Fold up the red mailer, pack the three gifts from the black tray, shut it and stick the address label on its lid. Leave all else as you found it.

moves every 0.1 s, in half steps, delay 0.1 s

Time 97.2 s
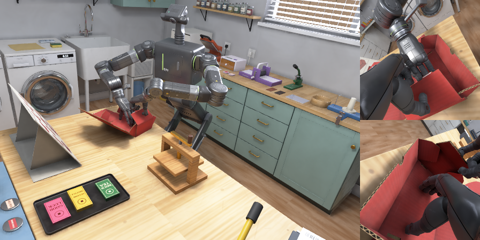C528 R445687586495599490582499442086t515495624i521596625m504595625r488597622l472597606e394642672 L461666571494600504582507443029t515483607i516422608m506457574r490460567l479461560e560625557

L498496498503500505500
L535478473508500510500
L557466457510500512500
L563466455510500512500t501501500
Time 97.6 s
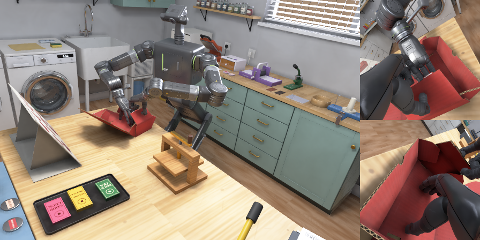C528 R445687586495599490582499442085t515495624i521596625m504595625r488597622l472597606e394642672 L463664570491599506581511443029t516483607i516422608m506457574r490460567l479461560e560625557

L566474451511500515500
L569486448515500518500e577508515
L572496444516500520500
L567500447514500520500
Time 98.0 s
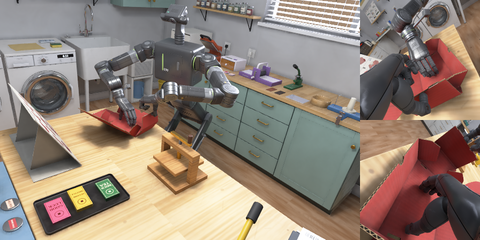C528 R445687586495599490582499442085t515495624i521596625m504595625r488597622l472597606e394642672 L476660561479597514579525445029t516484607i516422608m506457574r490460567l479461560e574626559

L545502465510500512500
hold
hold
hold
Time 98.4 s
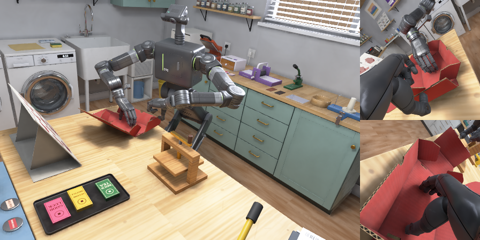C528 R445687586495599490582498442086t515495624i521595625m504595625r488597622l472597606e394642672 L484660555472594519577534446029t516484607i516422608m506457574r490460567l479461560e583628562

hold
hold
Lt500501503i499497505
L498500500t503509512i498488514
Lt499518516i499479515
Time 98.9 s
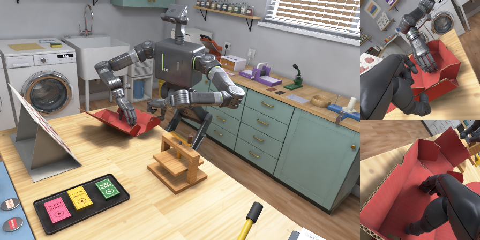C528 R445687586495599490582499442086t515495624i521596625m504595625r488597622l472597606e394642672 L484660555472594519577534446032t517485609i515420612m506457574r490460567l479461560e583628562

Lt499524512i501478509
Lt499518504i501487502
Lt500510500
Lt499504499i500499500
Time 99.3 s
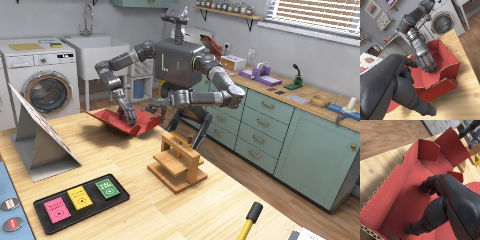C528 R445687586495599490582499442086t515495624i521596625m504595625r488597622l472597606e394642672 L484660555472594519577534446069t517510624i515395624m506457574r490460567l479461560e583628562

hold
hold
R495504505t500503501m500501500 L500480498t499492502i500509502
R495476505t500500501i500503500m500504500r500503500l500503499 L503460497t499486502i500511502
R495432503t500494499i500506500m500508500r500508500l500506497e486466497 L501444496t500485501i500511501
